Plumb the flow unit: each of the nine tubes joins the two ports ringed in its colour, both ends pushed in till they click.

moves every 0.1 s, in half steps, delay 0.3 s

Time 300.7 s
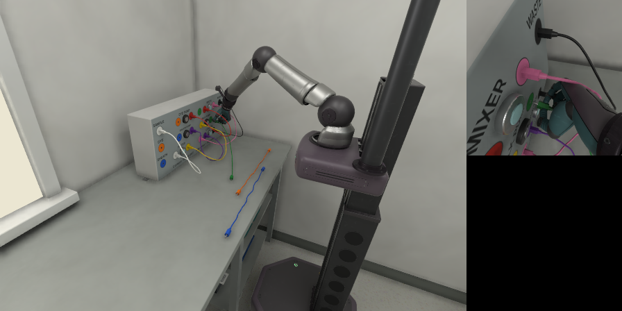C527 R478621590435576493540542581003t517534606i519558608m507546562r490543555l478542550e535523502

R490486503t503517490i503484491m500499501r500500501
R488484503t504520488i504482489
R485482504t505522486i505479487
R480480503t505525483i505477484
R476480502t506527481i506475481
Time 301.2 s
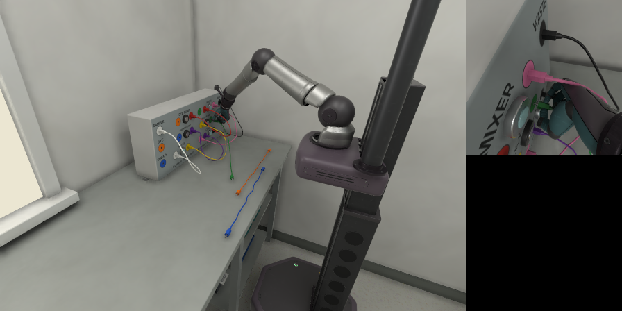C527 R477621591436576493541542581003t516534606i519558608m507545562r490543556l478542550e534525502

R472480501t507529479i507473478
R469484502i507472477
R463486502
R458488503
R454490501
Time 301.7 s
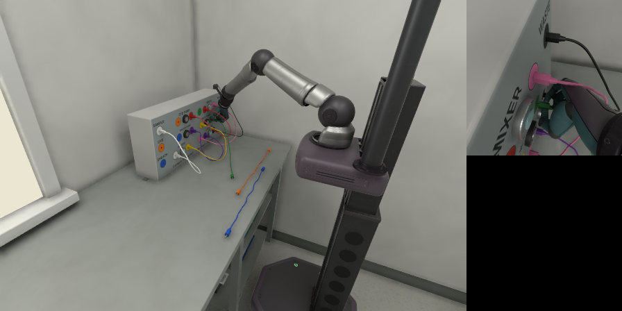C527 R475620591436577493541542581002t514536606i518559608m507545563r490543556l478542551e533526502

R458488496
R462484494t509525482
R465482494
R468482496
R482490501
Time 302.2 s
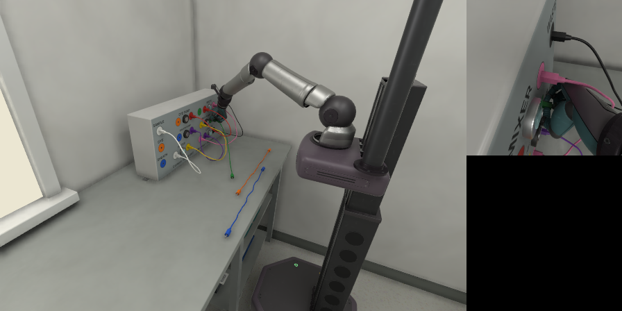C527 R473620591436577493542542580000t512539604i518562608m507545563r490543556l478542551e531528501

R494498508
R496498509
hold
R491498506
hold
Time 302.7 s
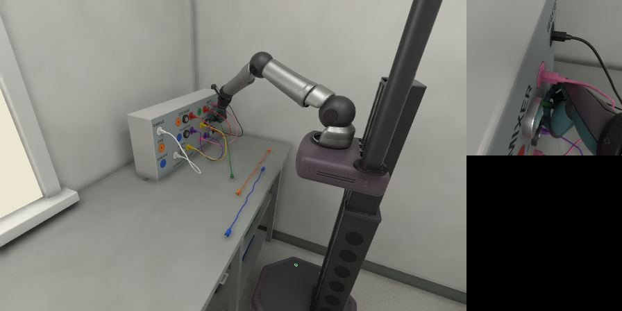C527 R473620591436576493541542581000t512539604i518562608m507545562r490543556l478542551e531528501

hold
R494498501t509521486i507471480m500500501l500500501
R500498497t507510496i504483490m500500504r500500503
Rt505496502i500499498m500499510r500496506l501498505
R502492497t504490503i500506500m500500508r500498505l501497508
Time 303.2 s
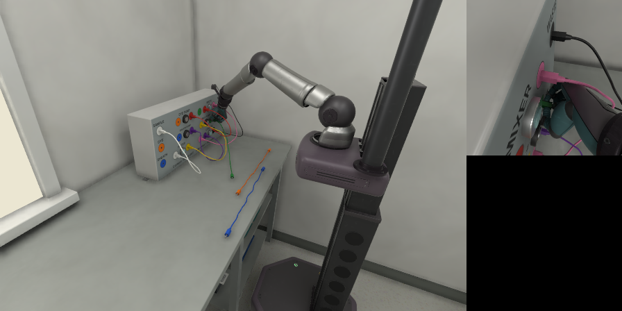C527 R473620591436576493541542581000t512539604i518561608m507545563r490543556l478542551e532528502

R516476499t504489502i499507499m500499508r500499504
R535456496503498500500i499506500m499500507r500500504
R561426488512490494500t500497500i499502500r500500504
R575404474524480488500t500501499m500500501
R574404451539466484500t499501500i500499500m500500499r500500502
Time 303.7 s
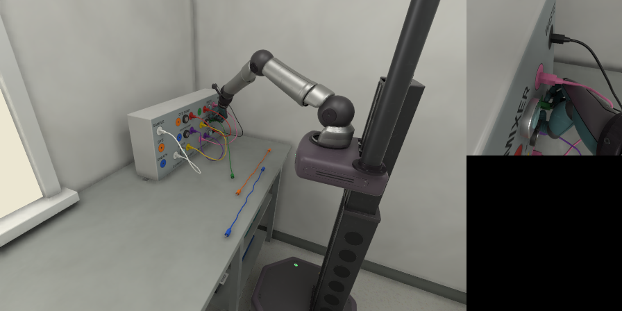C527 R474619592436576493540542581013t518528607i517566607m507544573r490541562l479539559e533526502

R559418432549458482500
R546436419556450482500i500499500m500500499
R538446413556448485500
R534458408556444489500i500499500
R532466407554442495500
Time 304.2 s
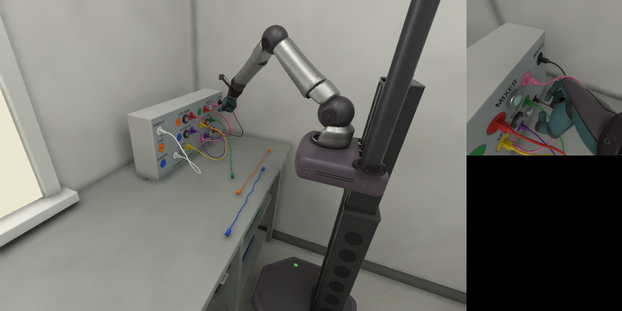C527 R488602584443582499526518595014t517527607i517567608m506543575r490540566l479539559e542505494

R529478402550438500500e612462527
R526490399545436504500e599480534
R522508394540432507500
R522524391531430508500
R521540388523426510500
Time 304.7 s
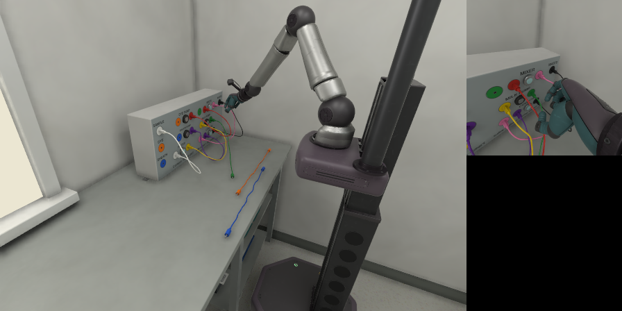C527 R495594566447584511485478597013t517527607i517567608m506543574r490540566l479539559e562490492

R521550386514424508500
R520556383505422504500
R520560383498422496500
R521560386492424487500
R520560390491426478500
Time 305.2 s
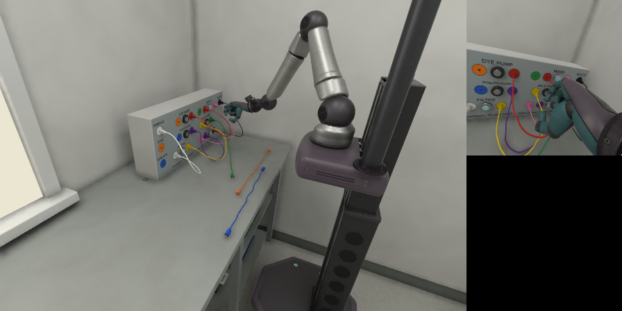C527 R498600542440580498442459570013t517527607i517566608m506543574r490540566l479539559e577492502

R518560396490428470500
R517566400489432462500
R517584408492436454500
R516606415496442452500
R512626434500454460500
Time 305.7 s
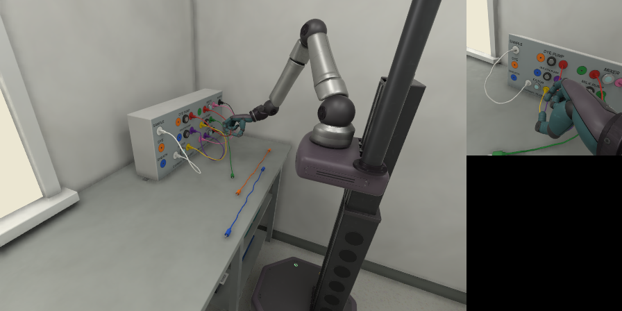C527 R502612517460585466410470531013t517527607i517566608m506543574r490540566l479539559e580498509

R508636453502468471500
R506622475502482484500
R505594486502492491500
R504556495
hold
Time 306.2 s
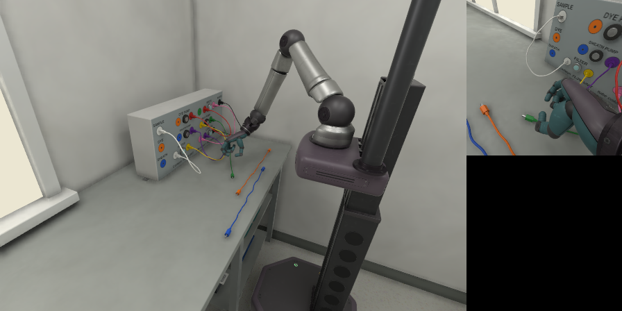C527 R506636501499590456400497497013t517527607i517566608m506543574r490540566l479539559e561507511

hold
hold
hold
R505514494e508516513
R507532488500502500500
R506548482
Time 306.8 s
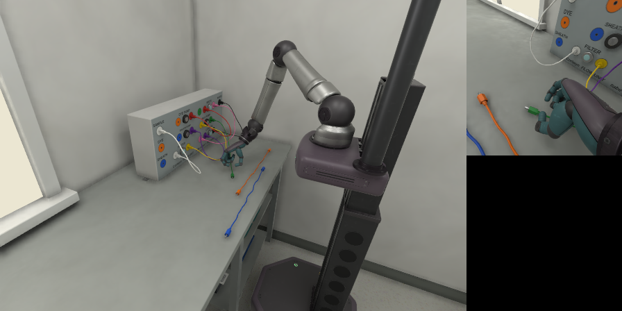C527 R507646500502590456400500495013t517527607i517566608m506543574r490540566l479539559e556517515

R506552479
R504548478502502501500
R503542480
R502526487
hold
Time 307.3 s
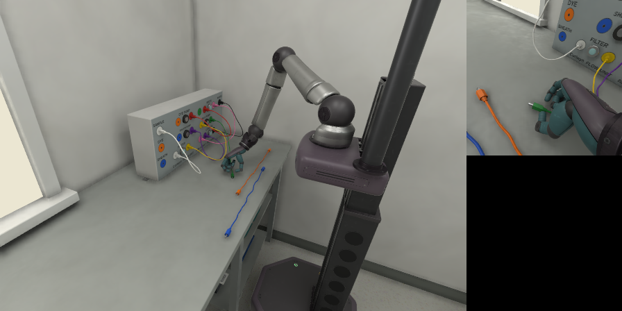C527 R507654498502590456400500496013t517527607i517566608m506543574r490540566l479539559e557523518

hold
R501506496t500500501
hold
hold
hold
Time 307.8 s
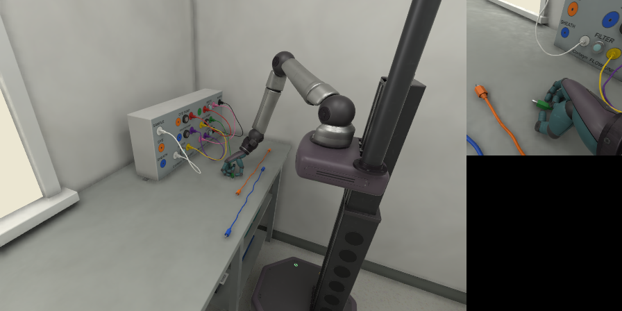C527 R507657496501590457400500496013t517527606i517566607m506543574r490540566l479539559e557528521

Rt499505501i500496501
hold
Ri500496501
Ri500495500
Rt499502500
Rt499498500i500498500
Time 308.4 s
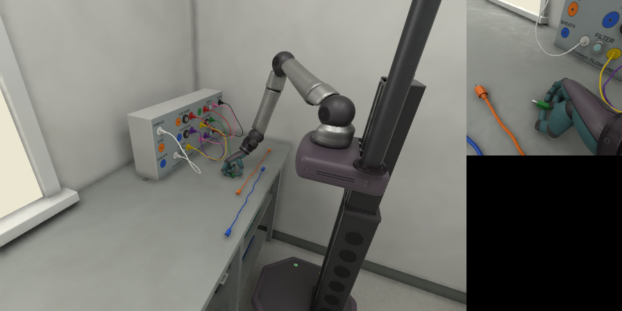C527 R507657496501590457400500496009t518530606i518564608m506543574r490540566l479539559e557528520

Rt501508496i502491495m500500499r500500498l500501499
Rt502519489i504482488m500500497r500500497l501501498
Rt503527483i506476482m500500497l501500497
Rt503526485i505478485m500500497r500500497l501500497
Rt503526484i505477485m500500497r500500497
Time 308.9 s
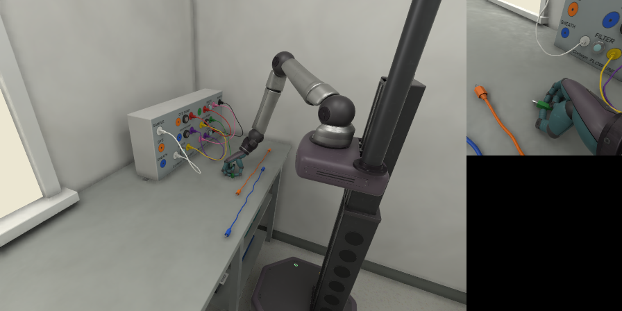C527 R507657496501590457400500497005t518532605i518560607m506543574r490540566l479539559e557528521

Rm500500497r500500497l500500498
Rm500500497r500500497l500500498
Ri505476483m500500497l500501498
Rm500500497r500501497l500501498
hold
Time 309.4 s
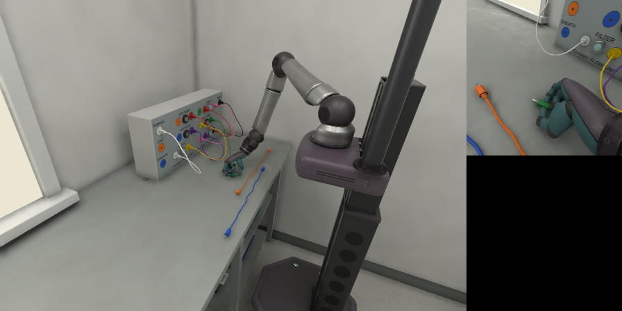C527 R507658496501590457400500497001t519535605i519559606m506543568r490540561l479539555e557528521

Rm500501498l500501498
Rm500501498r500501498
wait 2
Rm500501499r499502499l500501500
hold
R499488504
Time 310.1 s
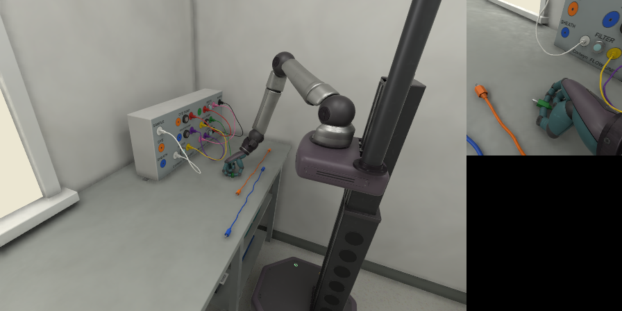C527 R507658496501590457400500497002t519535605i519559606m506545563r490543556l478542551e558528521

R494464515
R486426532500502500500
R477386548500510500500t502522485i505478485l500500499e506404452
R473360562497524500500t501518489i503481489m500501498r500501498l500501498e522386441
R470346567497542500500t501514492i503485492e536382435
R471344568494558501500t500510494i502488494m500500499e544384428
R471348568496572502500r500500501l500499501e550388420
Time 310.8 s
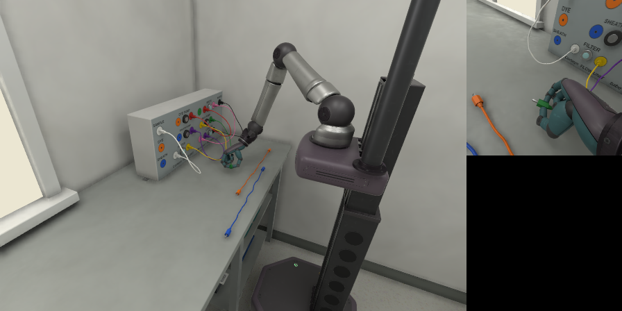C527 R505645502500590457400500500002t519535605i518559606m506545562r490543556l478542551e557519516

R471352568496580502500t501511493m500499501e549396412
R471354568496584502500t501512493l501499501e545404404
R471362566495584504500t502515491i503486492m500500501
R471376566495584504500t502518489i504483490m500500501
R470396567496584505500t502520487i504481488
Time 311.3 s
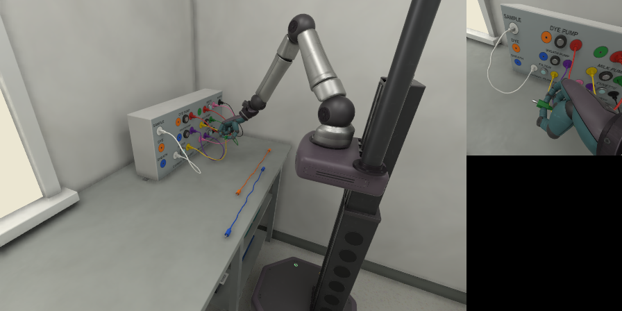C527 R497613517479589459410500544003t518534606i518559607m506545561r490544555l477542550e566495501

R470418567498584503500t503523485i505479486r500499500
R472442564499580504500t503525482i505477484
R475464556498574503500t504526481i506476483
R477478550499566504500t504527481i506474482
R477486550500564503500
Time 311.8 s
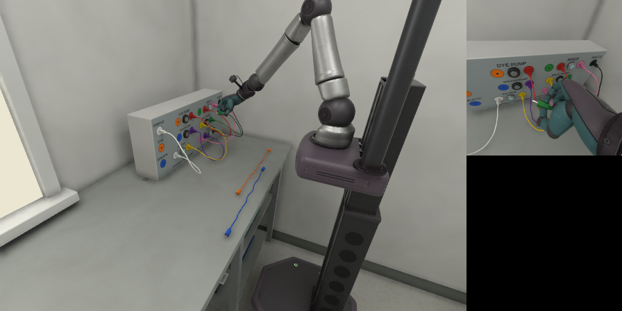C527 R490590532456587477453500588002t518535605i518558606m506545562r490543556l478542550e571481483

R477492550500564503500
R472496554502566504500
R466506562503572502500e358578409
R455522566505572504500
R439552564503560502500
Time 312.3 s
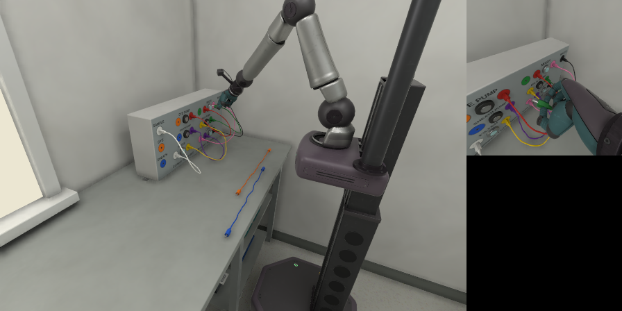C527 R484587544448585499500501600002t519536605i518559607m506545562r490543556l478542550e553482466

R432576557503544502500
R441584546503524500500
R457572530i506474481
R478542516t502523485i505477485r500501499
Rt502519488i504480488m500501498r500501498l500501499
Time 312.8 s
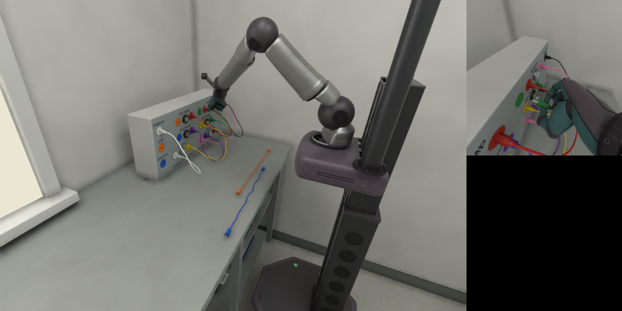C527 R473595557451584522542501591002t519536605i518559607m506545562r490543556l478542550e526502454

R499504502502500501500t501515491i503484491
R503500500t502512493i503486493m500500499
Rt502513493m500499501r500500501l500500501
hold
hold
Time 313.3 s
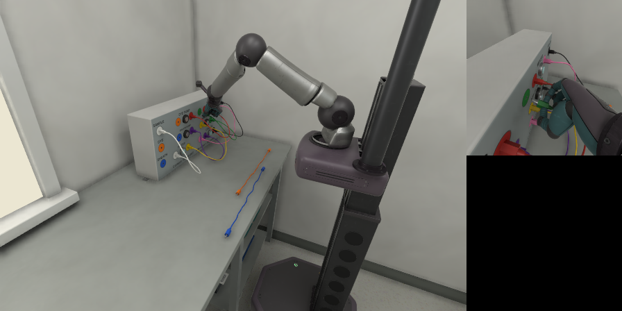C527 R469603560452584524545500590003t518535606i519559607m506546561r490544554l478543549e518513456

R498496506
R493496512
R489496514
R486496512
R488498509
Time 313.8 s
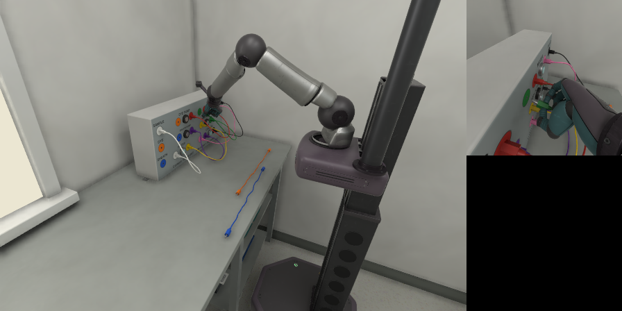C527 R468603561452584525545499590003t518534606i518558607m506545562r490544555l477543550e518513455

R490498507
R492498504
R493498502
R493496500
R492494501t503518490i503485492m500500501l501499501
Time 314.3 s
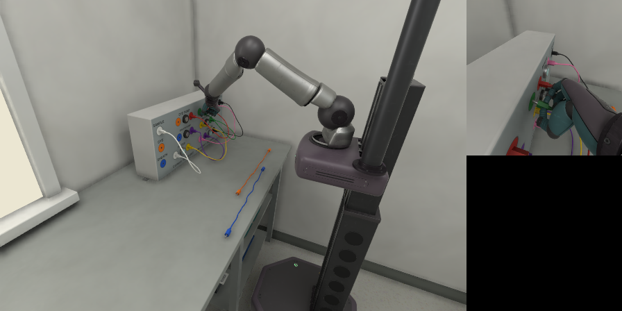C527 R466602563452584525545499589003t518534606i518558607m506545562r490544555l477543550e517514458

R492488501t503520487i504482489
R489484502t504523485i505480487
R487482500t505525483i505477485
R483482500t506527481i506475482
R477482500t506528480i506474481
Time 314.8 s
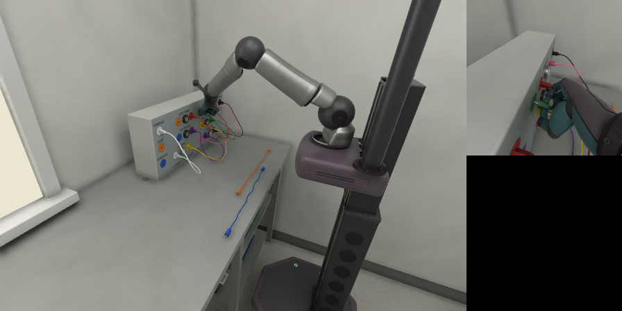C527 R465602563452584525545499589002t517535606i518558607m506545563r490544555l478542551e517515458

R470484500i506474480
R469488502i507472478
R466492502
R459496502
R453498500
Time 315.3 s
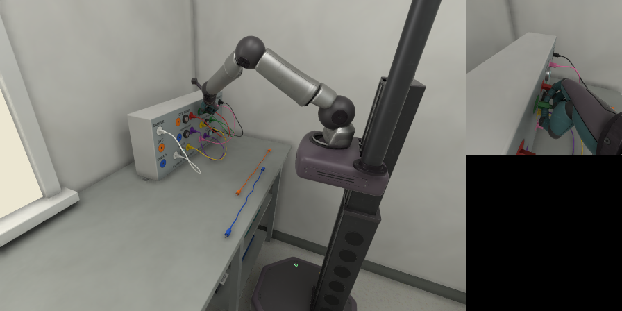C527 R464600564453585525546499589001t514536605i518559608m506545563r490544555l478542551e517515459

R454498495
R456496492
R459492492t511524484
R462492491
R476494499
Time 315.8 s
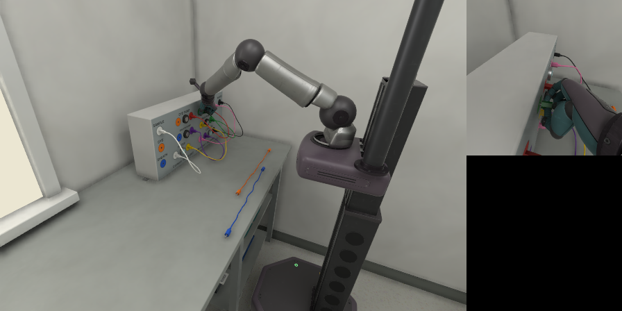C527 R462601564453584525547499588000t510539603i518560608m506545563r490544556l478542551e516517460

R488496506
R491498508
hold
hold
hold
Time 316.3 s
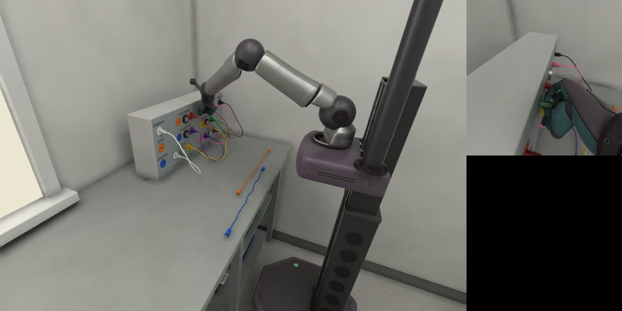C527 R462601564452584525546500589000t510539603i518561608m506545563r490544556l478542551e516517459

R493498500500498500500t510521487i506473481m500500501r500499501
R501498498500500500500t508510495i503484491m500498504l501499503
R512498494t506497503i500498498m500499506r500496506l501497505
R523498490500498500500t506491505i499505500m500499506r500497509l500498504
R532498484t506491504m500500509r500498509l500499503
R539498484500498500500t505492502i499505500m500500506r500500505l500500502
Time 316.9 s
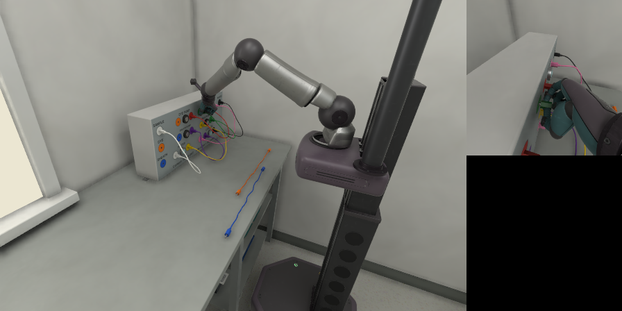C527 R462601564452584525546499589000t512537604i519560608m506544565r490543557l478541553e516516459

R530496487t501498499i499502500
Ri499500500l500500502
Rt498502499i500499500
R503500500l500500502
Rt500501500
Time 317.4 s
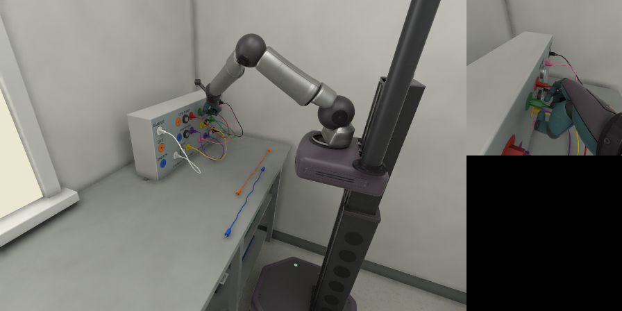C527 R468601562452584525545499589012t519528607i517566608m506544574r490540566l478539557e518513456

Rl501500501
hold
hold
R503500502
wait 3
R502500501t500504500i501495500
R502502504
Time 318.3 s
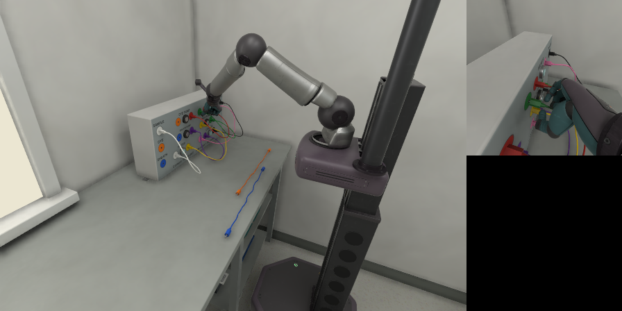C527 R468601562452584525545499589010t518530607i517565608m506544574r490540566l479539560e518513456

R502504504t500504500i501495500
R502502504i500496500
Rt500502500
hold
R501494498t500500499i500498499
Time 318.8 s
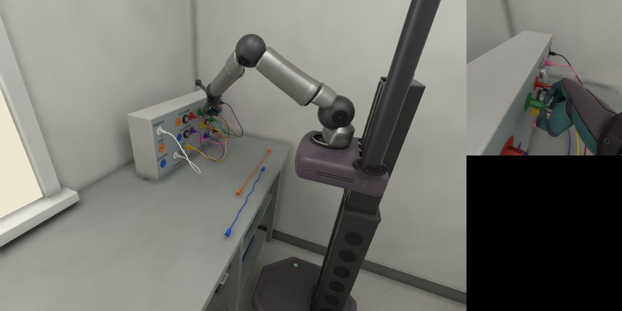C527 R468602562452584525545499589004t518533607i519560608m506544574r490540566l479539560e518513457

R498492499t501508495i502491495m500500498r500501498l500500498
R494492498t502515490i503484490m500500497r500500497
R490494500t502516491i503485491m500500497l501500497
R484494501t501511495i501490495m500500497r500500497
R479494502t501506498i501494498m500500497r500500497l501500497
R472494501t501505498m500500497
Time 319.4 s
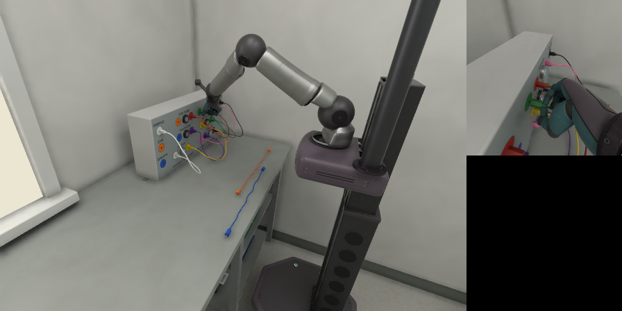C527 R468601562452584525545499589000t518537605i519554606m506544572r490540565l479539558e518513457

R464494498t500504498i497495498m500500497r500500497l500500498
R467494498t501502499i499496499m500500497l500500498
Rt501501500i499497500m500500497r499500497
Ri500498501r499501498l500501499
R474498501m500501500r499502500
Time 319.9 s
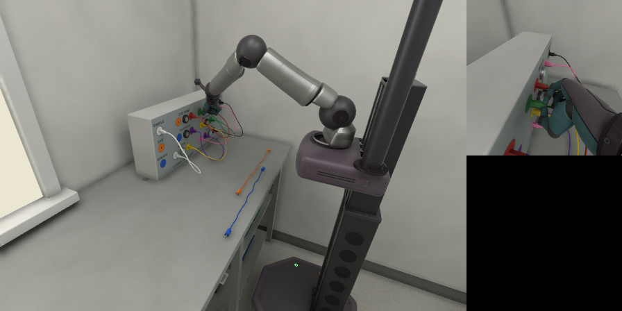C527 R467601563453584525547500588000t517537605i520555606m506544568r491540561l479539554e517514457

Rt501500500m500500502l500501501
Rm500500503r500501502l500500502
Ri500498501m500499503r500500502
Rm500500503r500500502l500499502
hold
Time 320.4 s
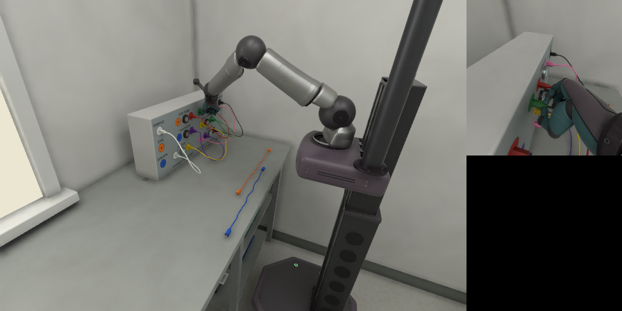C527 R466601562452584525546500589000t516537605i519556606m507544566r490541559l479540553e517514457

R484498501i500499500m500500501r500500501
R497498500t501496501i499504501m500500502r500500502l501500502
R504500501t501492501i499509501m500499503r500499503l501499503
R507500500t501491502i499510501m500499504r500499503
R514488498t500494501i498509501m500500502r500499503l500500502
R526464492i499504501m499501502
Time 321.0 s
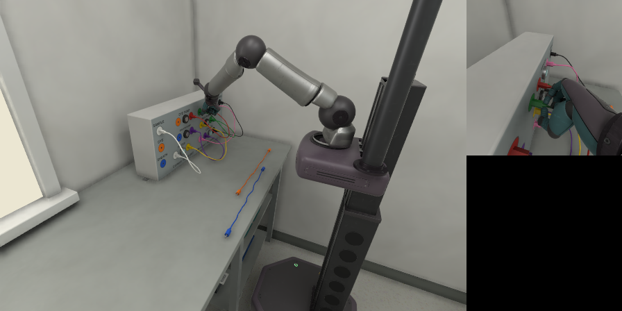C527 R466601562452584525546500589001t517535605i519558607m507544570r490541563l479540557e517514457

R543434470497494500500i500501500m499501502
R557412440493486502500m500500501
R564414405488474503500i500499500
R560436373483460502500
R553462350479450502500
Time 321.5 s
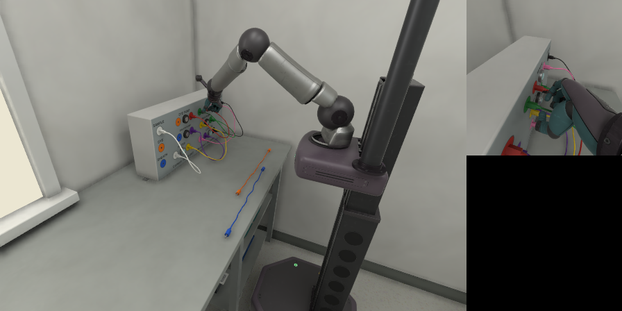C527 R470594560451584524544500590013t517527607i517567608m506544574r490540566l479539559e520509455

R547480338480444500500
R544494335481440498500
R542506334485440496500
R542522334486440495500
R542538337489440494500
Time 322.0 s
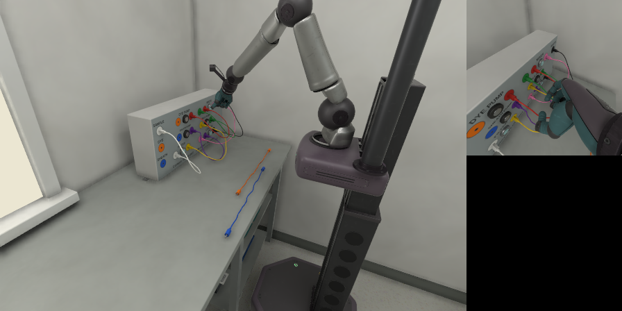C527 R481584531447585498515512598013t517527607i517567608m506543574r490540566l479539559e547483451

R542552341494442495500
R540560343496442495500
R539566344500444497500
R539568344501444498500e482506494
R539570344504446498500e461510478
